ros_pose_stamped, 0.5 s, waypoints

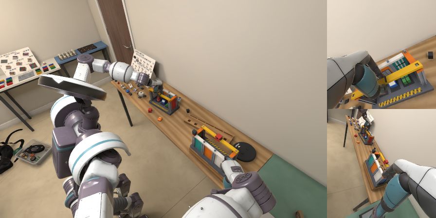R 430 -568 344, 0 0 -100, 71 70 0, 119, tips 21 -14 152, 30 130 154, 6 130 154. L 709 307 164, 5 3 -100, -97 -23 -5, 6, tips 22 -39 153, 24 -74 155, 9 -56 79. Camera 105 -689 1065, 39 62 -68, 78 -61 -11
right_pose: {position: {x: 0.4302, y: -0.5681, z: 0.3439}, orientation: {x: 0.384, y: 0.923, z: 0.000, w: 0.001}}
right_gripper: {position: 0.1190}
right_thumb: {thumb_x: 0.0214, thumb_y: -0.0137, thumb_z: 0.1519}
right_index: {index_x: 0.0299, index_y: 0.1297, index_z: 0.1536}
right_middle: {middle_x: 0.0058, middle_y: 0.1303, middle_z: 0.1545}
left_pose: {position: {x: 0.7092, y: 0.3066, z: 0.1644}, orientation: {x: -0.783, y: 0.622, z: -0.009, w: 0.025}}
left_gripper: {position: 0.0057}
left_thumb: {thumb_x: 0.0215, thumb_y: -0.0389, thumb_z: 0.1527}
left_index: {index_x: 0.0243, index_y: -0.0740, index_z: 0.1549}
left_middle: {middle_x: 0.0085, middle_y: -0.0559, middle_z: 0.0791}

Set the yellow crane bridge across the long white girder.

right_pose: {position: {x: 0.4304, y: -0.5680, z: 0.3438}, orientation: {x: 0.385, y: 0.923, z: 0.000, w: 0.001}}
right_thumb: {thumb_x: 0.0212, thumb_y: -0.0135, thumb_z: 0.1519}
right_index: {index_x: 0.0300, index_y: 0.1295, index_z: 0.1536}
right_middle: {middle_x: 0.0057, middle_y: 0.1302, middle_z: 0.1545}
left_pose: {position: {x: 0.7091, y: 0.3069, z: 0.1565}, orientation: {x: -0.783, y: 0.622, z: -0.009, w: 0.025}}
left_gripper: {position: 0.0000}
left_thumb: {thumb_x: 0.0234, thumb_y: -0.0484, thumb_z: 0.1502}
left_index: {index_x: 0.0257, index_y: -0.0643, index_z: 0.1516}
left_middle: {middle_x: 0.0085, middle_y: -0.0551, middle_z: 0.0796}
